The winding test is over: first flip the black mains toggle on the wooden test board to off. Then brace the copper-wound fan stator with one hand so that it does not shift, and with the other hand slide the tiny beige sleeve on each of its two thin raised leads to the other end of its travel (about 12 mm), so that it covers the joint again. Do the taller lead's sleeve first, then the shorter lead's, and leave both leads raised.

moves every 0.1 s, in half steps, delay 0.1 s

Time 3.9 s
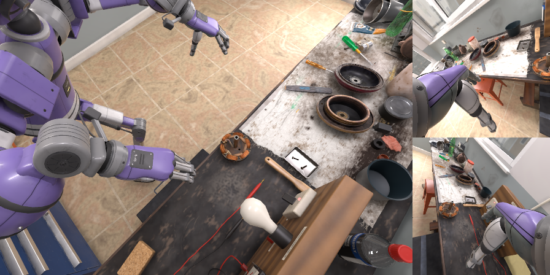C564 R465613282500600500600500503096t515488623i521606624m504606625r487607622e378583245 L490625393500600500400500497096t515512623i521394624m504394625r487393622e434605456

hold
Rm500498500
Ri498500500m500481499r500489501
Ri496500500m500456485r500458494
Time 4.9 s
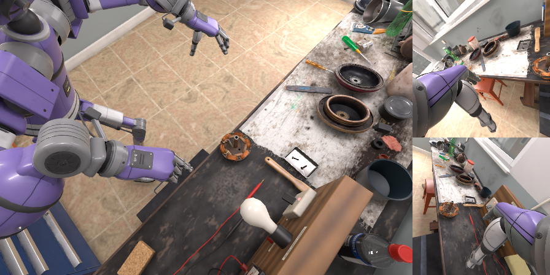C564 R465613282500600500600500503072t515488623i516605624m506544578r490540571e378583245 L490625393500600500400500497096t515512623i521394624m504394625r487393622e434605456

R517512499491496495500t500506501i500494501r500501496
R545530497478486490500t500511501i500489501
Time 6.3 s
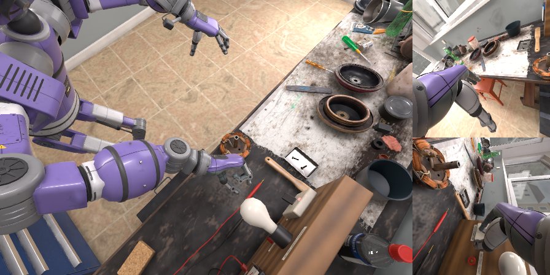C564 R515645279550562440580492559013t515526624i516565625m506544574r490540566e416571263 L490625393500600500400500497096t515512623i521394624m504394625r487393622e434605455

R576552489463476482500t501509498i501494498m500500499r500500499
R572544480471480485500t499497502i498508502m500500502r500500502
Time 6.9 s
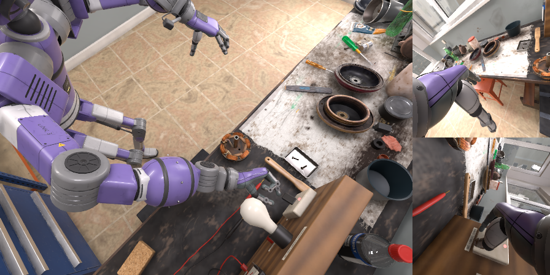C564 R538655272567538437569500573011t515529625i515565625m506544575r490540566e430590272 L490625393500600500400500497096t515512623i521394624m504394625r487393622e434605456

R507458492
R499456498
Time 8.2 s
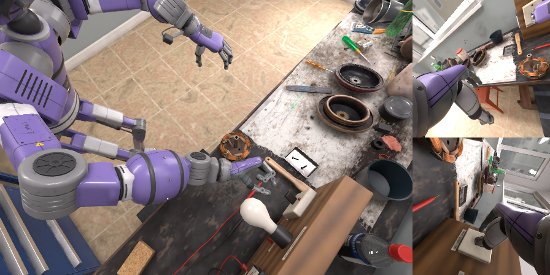C564 R530645279571538441564501577006t515532624i516563625m506544573r490540565e425581268 L494630379505600505403503523076t515499624i521408626m504407625r488407622e437607448

R445510567503458512500 L523532408511550490500t500488500i500511500m500512500r500512500e516500444
R447512566503456512500 L523530408511548490500t500495500i500502500m500501500r500505500e515496442
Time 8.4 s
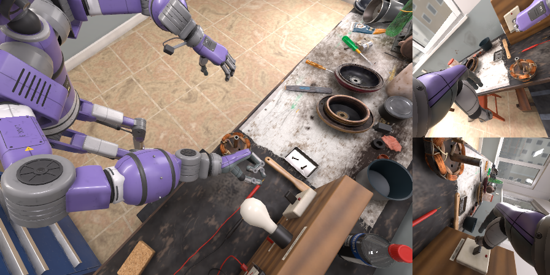C564 R525645286576541449555502584001t515535623i516560625m506544572r490540565e421580264 L497633370508599508408505539061t515491624i521416626m504415625r488415622e439608442

R447512566504456509500 L522530410509548491500t501485498i500507499m500503499r500504500
R446514569504454509500 L524532409509548491500t500499500i500503500m500503500r500502500
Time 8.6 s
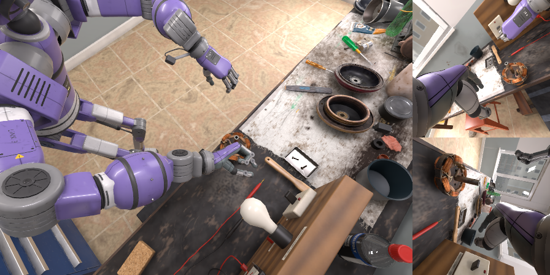C564 R519646294581544462541503591007t515531624i516562626m506544574r490540566e417581261 L500636361513599510416505555049t515485624i521421626m504421625r488421622e441607435

R450512567503454512500 L525530411508548490500t500496500i500505500m500504500
R448514568503454512500 L524530409508550490500t500488498i500510499m500507499
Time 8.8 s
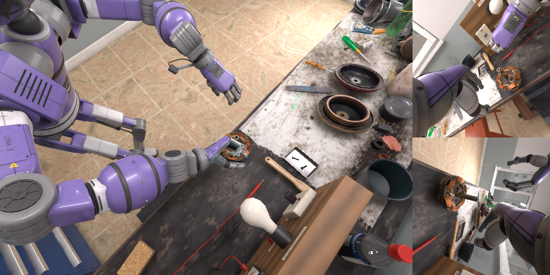C564 R514648302585547476526502597008t515531624i516563626m506544574r490540566e413584257 L503640352517598511427505569041t516479624i521424625m504421625r488422622e443607428

R447514566502456510500 L522532410509550491500t500502500i500499500m500501500e501488416
R447512562502456510500e482544491 L522532410511548490500i500497500e497472409
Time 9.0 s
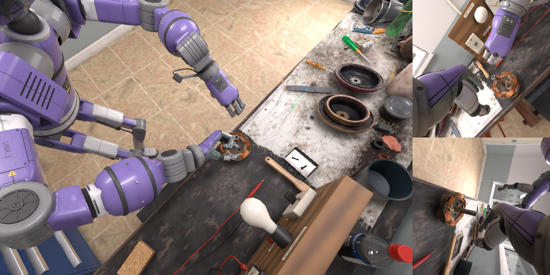C564 R508650310586551491509502600008t515531624i516563626m506544574r490540566e410589255 L506643342523597511441504581038t515478624i521427625m504424625r488423622e443607420

R455514556502458510500e498528501 L521532422508544490500e494470410
R469518543504464509500e510518507 L518532439507540492500e484478417
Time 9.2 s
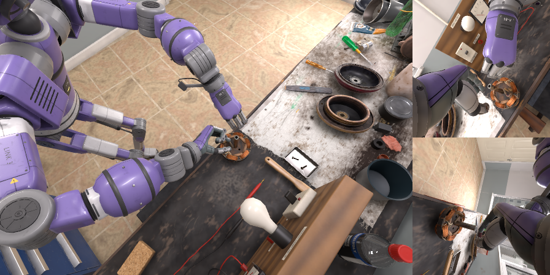C564 R502651316584554504494502600008t515530624i516563626m506544574r490540566e408594254 L508647333527596511456502590039t515479624i521425625m504425625r488423622e443604410

R482518528503476505500e512510508 L512522464504526494500e488488442
R492510512501488502500e506504504 L506510484
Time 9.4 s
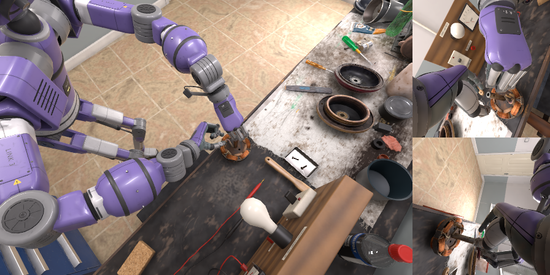C564 R498653322581557516480501598008t515530624i516563626m506544574r490540566e408596255 L510650326531595510470500595043t515482624i521424625m504424625r488423622e442602400

Re500500500 L504500498499502498500
hold
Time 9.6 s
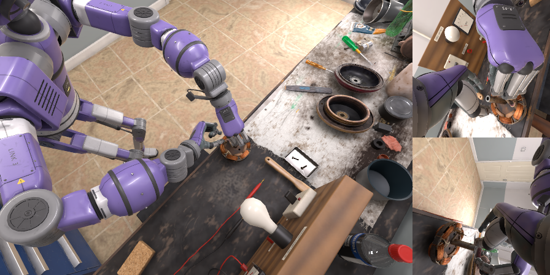C564 R497654323580557520476500597008t515530624i516563626m506544574r490540566e409596255 L511651324533594509475500597044t515482624i521424625m504424625r488423622e441601397

hold
R502502499 L500504500r500501500
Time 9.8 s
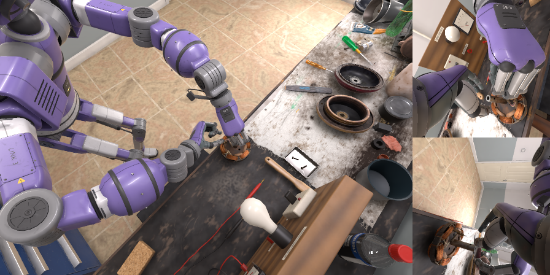C564 R497654323580557520475500597008t515530624i516563626m506544574r490540566e409596255 L511651324533594509475500597044t515482624i521424625m504424625r488423622e441602397

R505514502 L498522501t500495500i500505500m500505500r500505500
R511530504 L498540501
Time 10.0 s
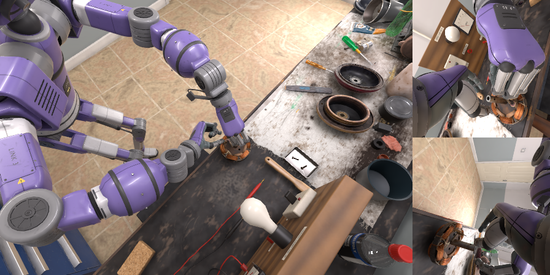C564 R498654323580557520475500597008t515530624i516563626m506544574r490540566e409596255 L511652324533594508475500597044t515482624i521424625m504424625r488423622e441602397

R514538502 L500546500m500505500r500505500
R514536502 L500538500t500497500i500505500m500505500r500505500
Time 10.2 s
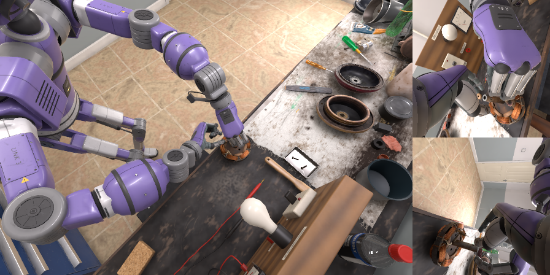C564 R498657324579557520475500597008t515530624i516563626m506544574r490540566e411598256 L511656324533594509475500597037t515479624i521427625m504427625r488427622e441604397

R513536505 L500522500t500497500m500505500r500505500
R513536505 Lt500497500i500505500m500505500r500505500
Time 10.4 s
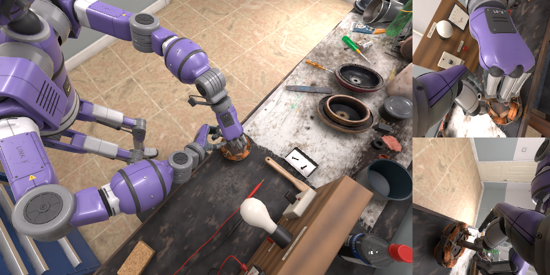C564 R500661324579557520475500597008t515530624i516563626m506544574r490540566e413599258 L511660324533594509475500597033t515478624i521429625m504430625r488429622e440606396

R512532501 Lt499497500i500505500m500505500r500505500
R509524500 Lt499496500i500505500m500505500r500505500
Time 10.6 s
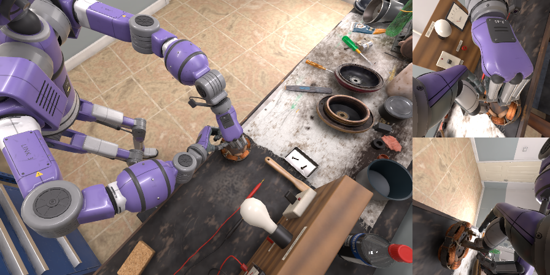C564 R502665325579557520475500597008t515530624i516563626m506544574r490540566e416599260 L511661324533594508475500597028t516476624i521432625m504433625r488433622e440607395

Li500505500m500505500r500505500
R501504502 Lt500496500i500505500m500505500r500505500
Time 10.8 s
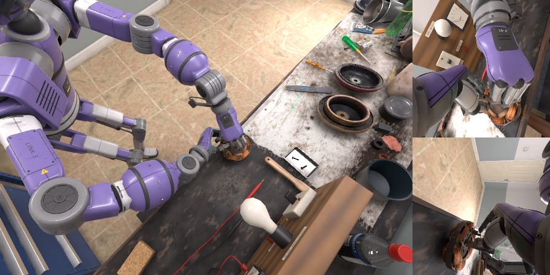C564 R503668325579557520475500597008t515530624i516563626m506544574r490540566e417600261 L511661324533594508475500597023t515474624i521436625m504436625r488436622e440607395

Lt500496500i500505500m500505500r500505500
R500500500 Lt500496500i500501500m500505500r500505500
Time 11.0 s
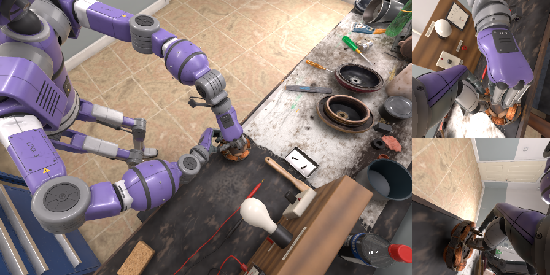C564 R503668325580557520475500597008t515530624i516563626m506544574r490540566e418600261 L511661324533594508475500597018t515472624i521438625m504439625r488439622e440607395

Lt500496500i500499500m500505500r500505500
Lt500496500m500501500r500505500
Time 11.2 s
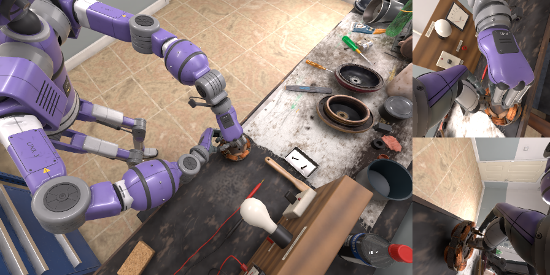C564 R503668325579557520475500597008t515530624i516563626m506544574r490540566e418600262 L511661324533594508475500597013t515469624i521440626m504442625r488442622e440606395

Rt500504500i500494500 Lt500498499i500502499m500501499
R499500503500502500500t500505500 Lt501492498i500507498m500503498
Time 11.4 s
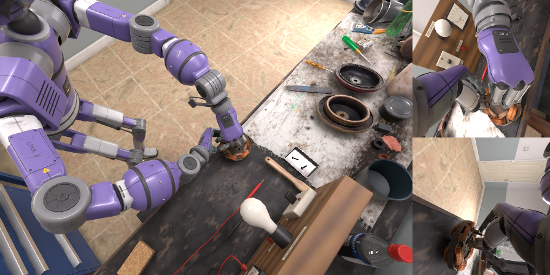C564 R503668325579557520475500597008t515530624i516563626m506544574r490540566e418600262 L511661324533594508475500597012t515468624i521439626m504443626r488445622e440606395

R500502504t500505500i501493499 Lt501487496i500510497m500506497
Rt500504500i501493499 Lt501488496i499508498
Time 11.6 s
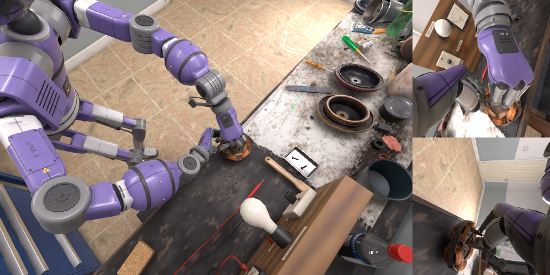C564 R503668325580557520476500597003t515533624i516559626m506544574r490540566e418600261 L511661324533594509475500597011t515467624i521440625m504442626r488447622e440606395

Rt500504500i501494500 Lt501488496i499508498m501506498r500501500
Rt500504500i500498500
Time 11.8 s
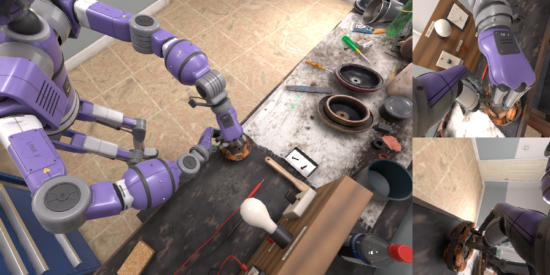C564 R503668325580557520476500597000t515536624i516555626m506544574r490540566e418600262 L511661324533594508475500597009t515466624i521441625m504443625r488447622e440607395

Rt500502499i500498499
R500500500t500506498i501493497m500500499r500500499 Lm500506497
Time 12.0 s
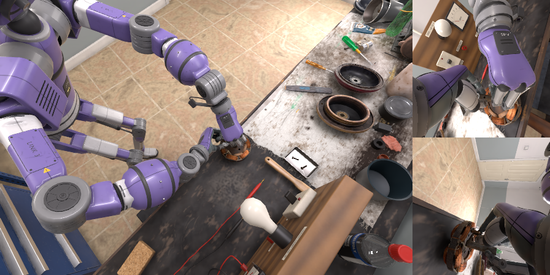C564 R503668325580557520476500597000t515536625i516554626m506544574r490540566e418600262 L511661324533594508475500597009t515466624i521441625m504443626r488447622e440607395

Rt501510496i502489495m500500497r500500497
Rt501511496i502488495
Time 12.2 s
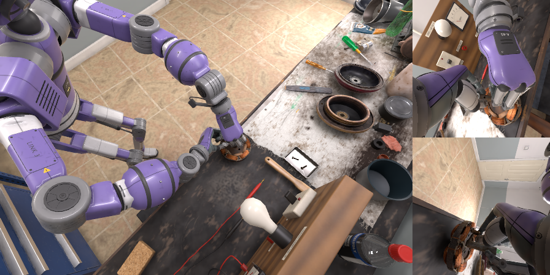C564 R503668325580557520476500597000t515537624i516554626m506544574r490540566e418600262 L511661324533594508475500597009t515466624i521441626m504443626r488448622e440607395

R498498501i502489496m500500497r500500497
R498494501m500500497r500500497e503486501
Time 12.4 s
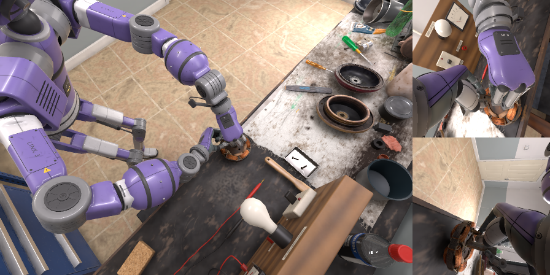C564 R503668325580557520476500597000t515538624i517553625m506544572r490540564e418600262 L511661324533594508475500597009t516466624i521441626m504443625r488448622e440607395

R497490499m500500497
R498486501m500500497r500500497
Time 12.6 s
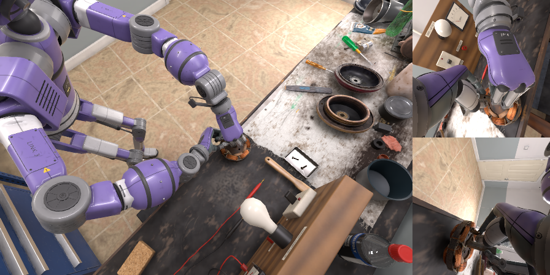C564 R503668325580557520476500597000t515538624i517553625m506544570r490540562e418599262 L511661324533594508475500597009t516466624i521441626m504444625r488448622e440606395

R497488499
R497490499m500500497r500501497 Lt500488496
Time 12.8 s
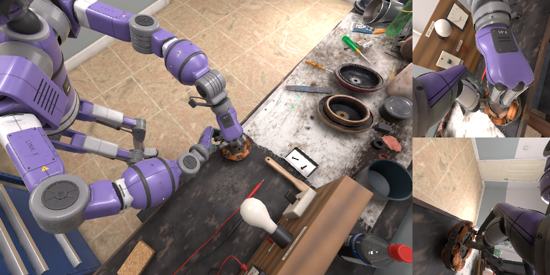C564 R503667325580557520476500597000t515537624i517552625m506544568r490540560e418597262 L511661324533594508475500597009t516466624i521441625m504444625r488448622e440606395

R500492500e505486502
Rm500500497r500501498 Lt500486496i500509497
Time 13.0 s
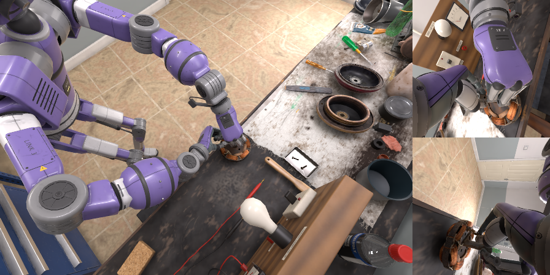C564 R503666325580557520476500597000t515537624i517552625m506544567r490541559e418597262 L511661324533594508475500597009t516466624i521441625m504444625r488448622e440606395

R498498501
Rm500501498r500501498 Lt499488496i500508497
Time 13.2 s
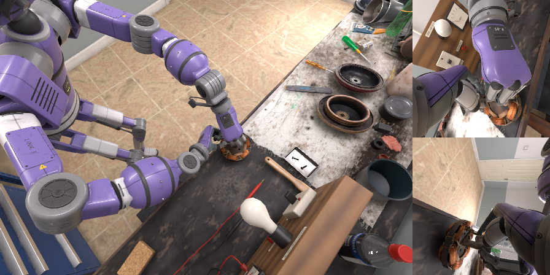C564 R503665325580557520476500597000t515537624i517552625m506544565r490541557e419595262 L511661324533594508475500597009t515466624i521441625m504444625r488448622e440607395

Li499508497
Rt501507498i501494498r500501500
Rt500501500i500499500m500499501r500499501
